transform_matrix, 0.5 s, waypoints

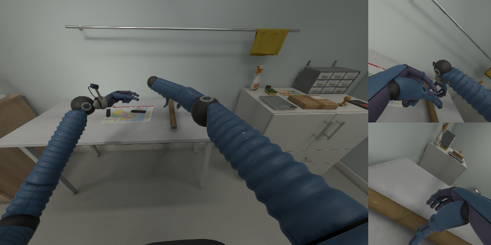R 1024 48 79, 24 1 -97, -1 -100 -1, 87, tips 15 -10 141, 23 92 142, 6 92 142, -10 93 137. L 804 226 250, 18 -97 -19, -98 -18 0, 8, tips 15 -24 144, 22 -59 142, 1 -35 83, -10 -32 71. Camera 156 -1 539, 81 -5 -58, -6 -100 1
right matrix: 0.971 -0.006 0.241 1.024 -0.008 -1.000 0.007 0.048 0.241 -0.008 -0.971 0.079; gripper: 0.087; thumb: 0.015 -0.010 0.141; index: 0.023 0.092 0.142; middle: 0.006 0.092 0.142; ring: -0.010 0.093 0.137
left matrix: 0.034 -0.983 0.181 0.804 -0.185 -0.184 -0.965 0.226 0.982 -0.001 -0.188 0.250; gripper: 0.008; thumb: 0.015 -0.024 0.144; index: 0.022 -0.059 0.142; middle: 0.001 -0.035 0.083; ring: -0.010 -0.032 0.071

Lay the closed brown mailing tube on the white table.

right matrix: 0.971 -0.006 0.239 1.023 -0.008 -1.000 0.007 0.048 0.239 -0.009 -0.971 0.117; index: 0.023 0.093 0.142; middle: 0.006 0.093 0.142
left matrix: 0.034 -0.983 0.181 0.804 -0.185 -0.184 -0.965 0.227 0.982 -0.001 -0.188 0.249; index: 0.021 -0.059 0.142; ring: -0.009 -0.032 0.070
